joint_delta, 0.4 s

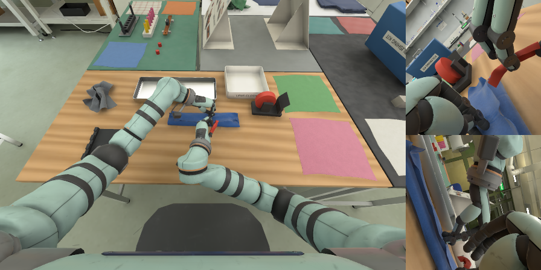R joints 29 6 -59 110 -13 -119 82, 440 -26 879, 53 -43 -73, 84 13 53, 20, tips 13 23 104, 18 56 105, 3 56 105. L joints 50 13 -26 70 98 -81 -32, 530 -35 846, -1 -31 -95, -10 95 -31, 0, tips 12 -51 98, 18 -37 104, 4 -32 102. Torso joints 239. Base. Head 0 52. Camera 134 0 1349, 51 0 -86, 0 -100 0

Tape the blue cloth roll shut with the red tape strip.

R504521502529524516474501t500500500i500500500m500501500 L499514510513527487507500t503490494i498513493m500503498 B500500500
